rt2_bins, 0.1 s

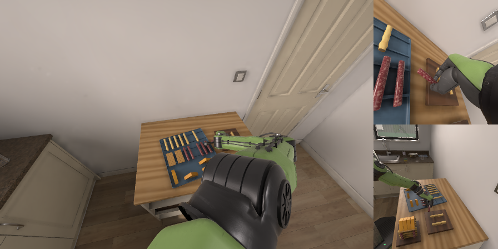R 241 -632 63, -13 -24 -96, 46 -88 16, 3, tips 15 34 124, 16 60 125, 7 44 67, -10 41 59. Base. Head -52 46. Camera 99 -64 799, 43 -55 -72, -79 -61 0

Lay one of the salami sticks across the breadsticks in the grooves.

0 121 119 128 129 133 141 255 128 128 128 128 128 128 128 128 128 128 128 128 128 128 128 128 128
